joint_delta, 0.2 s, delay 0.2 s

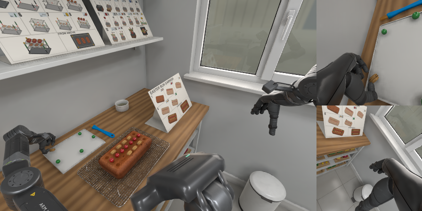R joints 139 52 -66 96 -86 115 -135, 422 -276 351, 0 0 -100, 100 0 0, 96, tips 15 -12 123, 21 106 124, 4 106 125, -13 107 122, -28 104 102. L joints 114 64 -110 25 123 -62 -39, 545 715 24, 0 -1 -100, -99 -10 0, 16, tips 17 -25 106, 17 -68 107, 6 -44 74, -10 -40 66, -21 -39 60. Torso joints 169. Base. Camera -32 73 679, 85 5 -52, 5 -100 0

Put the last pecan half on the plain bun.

Rt500500500 L506507497517493504510499i500500500m500500500r500500500l500500500 B500500500
